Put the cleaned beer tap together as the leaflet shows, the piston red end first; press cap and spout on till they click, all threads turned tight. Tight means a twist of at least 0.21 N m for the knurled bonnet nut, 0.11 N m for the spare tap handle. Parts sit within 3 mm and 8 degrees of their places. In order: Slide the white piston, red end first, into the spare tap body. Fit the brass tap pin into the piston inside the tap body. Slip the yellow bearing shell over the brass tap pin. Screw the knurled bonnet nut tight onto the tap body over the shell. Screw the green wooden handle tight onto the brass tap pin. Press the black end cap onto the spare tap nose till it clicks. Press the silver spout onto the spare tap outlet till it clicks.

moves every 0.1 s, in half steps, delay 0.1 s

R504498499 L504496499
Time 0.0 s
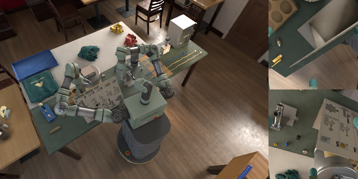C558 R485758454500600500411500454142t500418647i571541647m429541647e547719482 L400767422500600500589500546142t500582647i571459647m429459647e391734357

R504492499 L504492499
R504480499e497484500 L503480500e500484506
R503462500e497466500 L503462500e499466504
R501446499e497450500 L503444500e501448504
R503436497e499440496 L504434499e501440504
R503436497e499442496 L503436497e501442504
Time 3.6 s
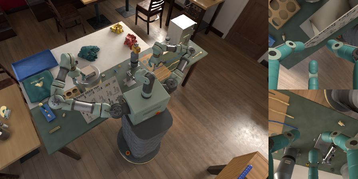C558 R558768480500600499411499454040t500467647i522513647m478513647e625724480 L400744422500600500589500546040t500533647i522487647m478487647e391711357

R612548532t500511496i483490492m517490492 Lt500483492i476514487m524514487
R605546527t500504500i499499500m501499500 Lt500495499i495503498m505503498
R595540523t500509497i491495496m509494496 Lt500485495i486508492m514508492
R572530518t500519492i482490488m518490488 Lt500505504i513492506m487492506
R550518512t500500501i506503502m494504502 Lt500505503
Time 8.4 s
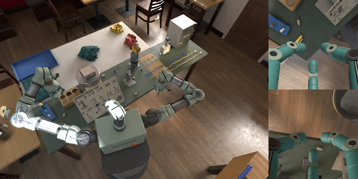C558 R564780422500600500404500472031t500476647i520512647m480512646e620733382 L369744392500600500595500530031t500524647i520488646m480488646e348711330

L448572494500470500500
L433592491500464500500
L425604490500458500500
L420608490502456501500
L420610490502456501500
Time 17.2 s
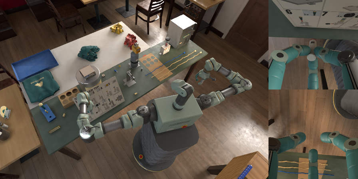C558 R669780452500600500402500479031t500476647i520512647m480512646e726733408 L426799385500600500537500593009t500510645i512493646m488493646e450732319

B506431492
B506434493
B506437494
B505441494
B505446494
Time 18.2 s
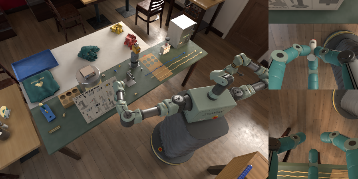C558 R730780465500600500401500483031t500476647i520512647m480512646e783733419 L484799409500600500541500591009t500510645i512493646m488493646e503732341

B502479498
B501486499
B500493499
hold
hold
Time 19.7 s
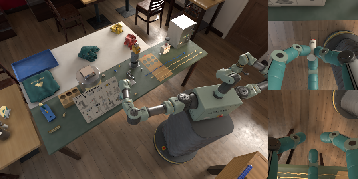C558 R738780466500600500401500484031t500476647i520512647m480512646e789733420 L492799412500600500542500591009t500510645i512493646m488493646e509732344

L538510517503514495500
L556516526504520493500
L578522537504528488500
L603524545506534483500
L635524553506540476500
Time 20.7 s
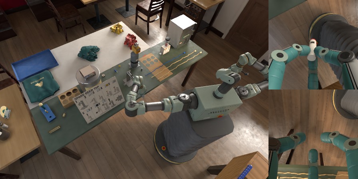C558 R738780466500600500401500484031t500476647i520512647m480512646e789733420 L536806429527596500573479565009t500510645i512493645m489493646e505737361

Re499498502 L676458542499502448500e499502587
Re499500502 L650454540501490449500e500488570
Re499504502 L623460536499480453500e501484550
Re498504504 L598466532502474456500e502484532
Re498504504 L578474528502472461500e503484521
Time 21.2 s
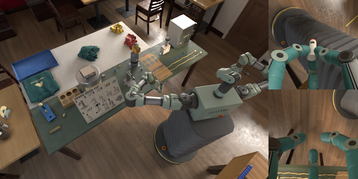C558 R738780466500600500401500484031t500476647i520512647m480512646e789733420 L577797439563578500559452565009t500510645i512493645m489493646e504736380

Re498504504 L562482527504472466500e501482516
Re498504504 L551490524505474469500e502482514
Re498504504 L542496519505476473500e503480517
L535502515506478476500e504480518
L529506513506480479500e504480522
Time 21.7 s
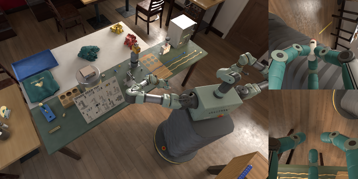C558 R738780466500600500401500484031t500476647i520512647m480512646e789734420 L590794444577562514535440572009t500510645i512493645m489493646e505733383

L527510509505480480500e504488522
L524512506506482483500e503498520
L519512503505486485500e503506517
L516514499504488488500e502510514
Re497490501 L513510500503492490500e503508513
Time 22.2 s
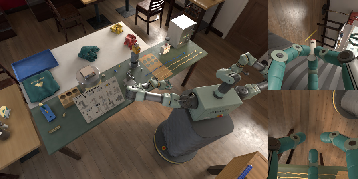C558 R738780466500600500401500484031t500476647i520512647m480512646e789734420 L596796447583548528514433573009t500510645i512493645m489493646e505732387

L513512497502492492500e503512513
Re498492499 L511510496504494493500e503514508
L512514495505494491500e502524505
L512514495505494491500e499526502
L510516494505494491500e502532501
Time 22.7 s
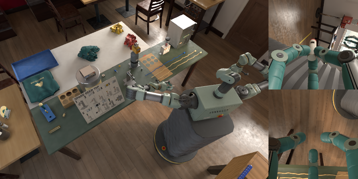C558 R738780466500600500401500484031t500476647i520512647m480512646e789733420 L599799447584543534506431572009t500510645i512493645m489493646e506735389

L510516494504494493500e500534496
L510514494504496493500t500481488i470515477m530514476e498530495
L508514493504496493500e500530496
L506512492e502526496
L506510492503498495500e499518497
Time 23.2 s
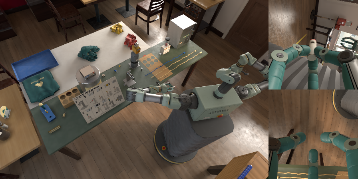C558 R738780466500600500401500484031t500476647i520512647m480512646e789733420 L601803447585537538500429570009t500510645i512493645m489493646e506741388

L506508492502498496500
L505506494502498496500
L503504495
L502502496
hold
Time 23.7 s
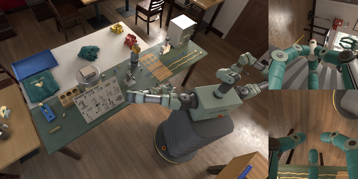C558 R738780466500600500401500484031t500476647i520512647m480512646e789733420 L602805445585534539497428569009t500510645i512493645m489493646e506745387

hold
hold
L491510500503498508500
L482524504504498518500
L461548511508494538500
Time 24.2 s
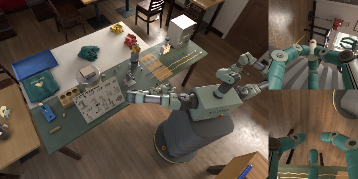C558 R738780466500600500401500484031t500476647i520512647m480512646e789733420 L601806446584536540498428569009t500510645i512493645m489493646e506745387

L441564519511492553500
L419578526514490570500
L403582532516486578500
L395572539523482579500
L391556543529476575500
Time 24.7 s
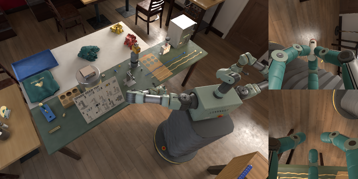C558 R738780466500600500401500484031t500476647i520512647m480512646e789733420 L585823451558564550527427563009t500510645i512493645m489493646e506744386

L391534550538470571500
L393514551547466567500
L396494546551464564500
L395480534551462564500
L396466519551458564500
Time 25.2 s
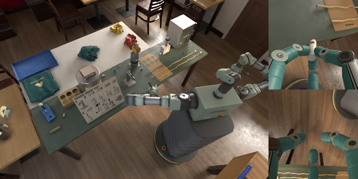C558 R738780466500600500401500484031t500476647i520512647m480512646e789733420 L558828464504560580554431549009t500510645i512493645m489493646e507754384

L398456502548456565500
L404448482545456566500
L408442469539454565500
L417444460534456560500
L425448462529458553500
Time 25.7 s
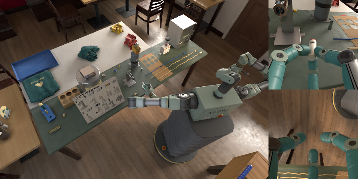C558 R738780466500600500401500484031t500476647i520512647m480512646e789733420 L537818462459525588567444548009t500510645i512493645m489493646e509762384

L439462474522468540500
L451476491515476528500
L466490505508486515500
L478496513
L488500510501498503500
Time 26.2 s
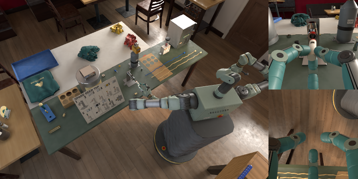C558 R738780466500600500401500484031t500476647i520512647m480512646e789733420 L525811459439501579570454555009t500510645i512493645m489493646e511769384

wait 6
L500498500
hold
hold
L499498502
L495498504
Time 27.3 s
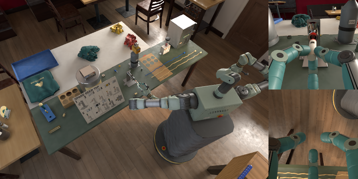C558 R738780466500600500401500484031t500476647i520512647m480512646e789733420 L524811460439501579570454555009t500510645i512493645m489493646e511769384

L490498511
L485498517t500481489i470514476m531514475
L482498522501500498500
L480498526
L484498523
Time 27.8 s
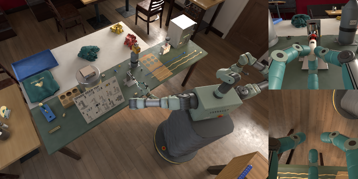C558 R738780466500600500401500484031t500476647i520512647m480512646e789733420 L522811464439501579570454555009t500510645i512493645m489493646e511769385

L486498518
L493498510
hold
L498498499
hold
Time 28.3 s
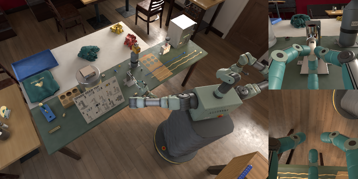C558 R738780466500600500401500484031t500476647i520512647m480512646e789733420 L519811467439501579570453555009t500510646i512493645m489493646e511768387

hold
hold
L495498504
L490498511
L482498522
L478498529
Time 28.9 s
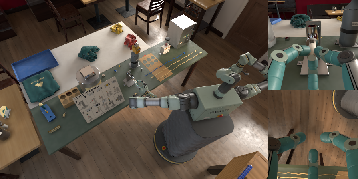C558 R738780466500600500401500484031t500476647i520512647m480512646e789733420 L518811468439501579570453555009t500510646i512493645m489493646e511767387

L479498528e501492521
L482498522t500478486i472516479m527516479
L484500519
hold
hold
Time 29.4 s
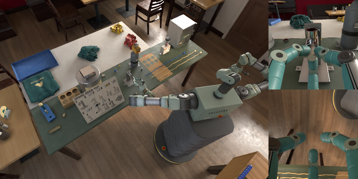C558 R738780466500600500401500484031t500476647i520512647m480512646e789734420 L514811474439501579570453555009t500510645i512493645m489493645e511766390

hold
hold
Lt500483490i478513486m522513485
Lt500494497i492505496m508505496
Lt500501500i501500500m499500500
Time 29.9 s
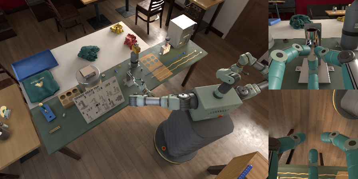C558 R738780466500600500401500484031t500476647i520512647m480512646e789734420 L514811474439501579570453554009t500510645i512493645m488493645e511766390

L501498498t500502500i501499500m498499500
Lt500503500i502498500m498498500
Lt500503499i503498499m497498499
Lt500507500i505497500m496498500
Li505497501
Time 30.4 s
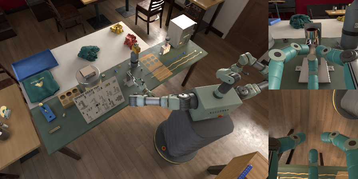C558 R738780466500600500401500484031t500476647i520512647m480512646e789734420 L514812474439502579570453555016t500514646i515491646m486491646e511766390

Lt500505501i502499501m498499501
Li500500501m499499501
hold
L505498491
L510498485
L515494474
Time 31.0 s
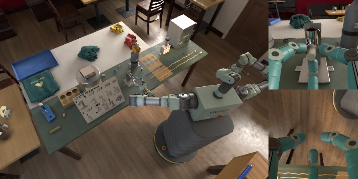C558 R738780466500600500401500484031t500476647i520512647m480512646e789734420 L515811474439501579570453555026t500521646i519489647m482489647e511766390

L519488472
L514478476
L507468486
L499470497
L492478507
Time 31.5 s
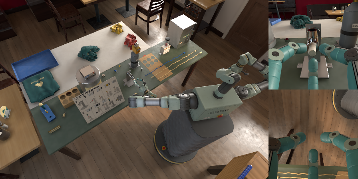C558 R738780466500600500401500484031t500476647i520512647m480512646e789734420 L518809469439502579570453555026t500521646i519489647m482489647e510765387

L489488512
L486494515
L489498512
L493498510
hold
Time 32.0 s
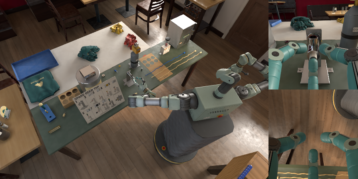C558 R738780466500600500401500484031t500476647i520512647m480512646e789734420 L515806472439502579570453555025t500521646i519489647m483490646e509763387

L495496504m498499501
hold
Lm497499502
Lm496499502
hold
L501492494m495498503
L507488486
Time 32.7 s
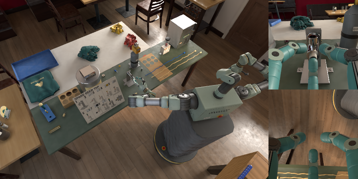C558 R738780466500600500401500484031t500476647i520512647m480512646e789734420 L515806472439502579570453555025t500521646i519489647m484490645e510763387

L517478471502498496500
L521468459502498487500m499500500
L507452463505496469500m502501499
L485438477506494449500
L459426497509490430500
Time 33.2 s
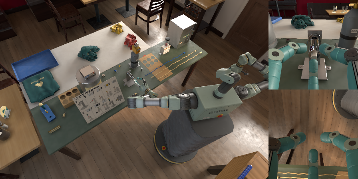C558 R738780466500600500401500484031t500476647i520512647m480512646e789734420 L518802466438506579565448555027t500521646i519489647m480489648e508760383

L442418509509486417500
L438410511510478411500
L444402505509474408500
L455396495508466410500
L463392485506462413500
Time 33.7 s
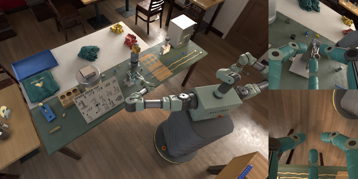C558 R738780466500600500401500484031t500476647i520512647m480512646e789734420 L507785467442538572516419556026t500521646i519489647m481489647e504742369

L468398484505460420500
L471410487503462428500
L478432491499468444500
L485452495498476461500
hold
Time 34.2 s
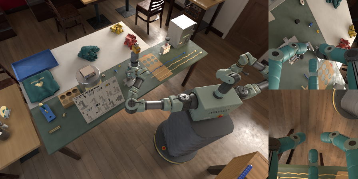C558 R738780466500600500401500484031t500476647i520512647m480512646e789734420 L499765465454567559454426548026t500521646i519489647m481489647e504735364

L497488496
hold
L502496496500500500500
hold
hold
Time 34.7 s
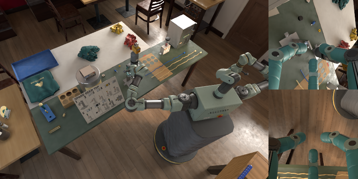C558 R738780466500600500401500484031t500476647i520512647m480512646e789734420 L498762464457571555445431547026t500521646i519489647m481489647e504735366

hold
B500503500
B499508500
B498514500
B497520500
B496526500
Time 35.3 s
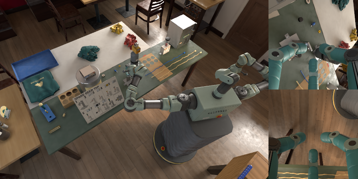C558 R735780465500600500401500484031t500476647i520512647m480512646e786734419 L496762464457571555445431547026t500521646i519489647m481489647e501735365

B495531500
B495536501
B494541501
B494546501
B493550500
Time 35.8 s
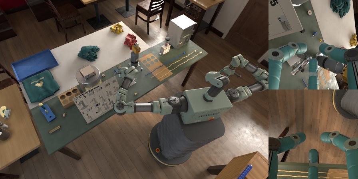C558 R717780460500600500401500483031t500476647i520512647m480512646e770734414 L478762457457571555445431547026t500521646i519489647m481489647e485735359

B492554500
B491558500
B491562501
L497500496 B491565501
B491567501
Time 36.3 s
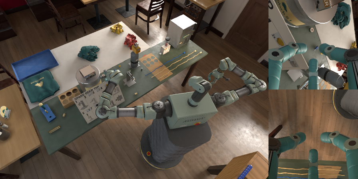C558 R685780449500600500401500483031t500476647i520512647m480512646e736734403 L445762446457571555445431546026t500521646i519489647m481489647e451735348

B490569501
B490571501
B490572500
B490572500
B489572501
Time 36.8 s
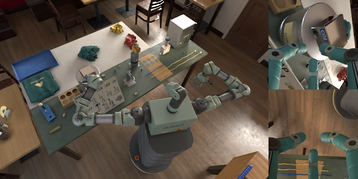C558 R649780438500600500401500483031t500476647i520512647m480512646e700734392 L409763435457571555445431546026t500521646i519489647m481489647e416735336

B489572501
B490572501
B490570501
B490568501
B490566500
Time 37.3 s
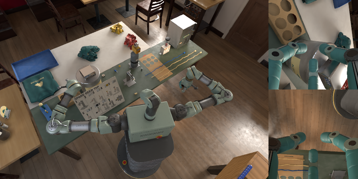C558 R613780427500600500402500483031t500476647i520512647m480512646e665734381 L373763423457571555445431546026t500521646i519489647m481489647e380735324

B491564500
B492560501
B492557501
B492553500
B493549500
